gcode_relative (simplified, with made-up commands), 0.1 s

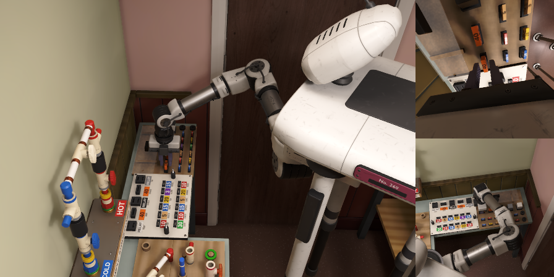R 729 2 41, 1 0 -100, -84 -55 -1, 22. Base. Camera -33 845 1156, 42 -62 -66, -82 -57 1

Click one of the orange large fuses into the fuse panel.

G91 G1 X-0.6 Y0.2 Z-1.2 A0.0 B0.0 C0.0 S15.8
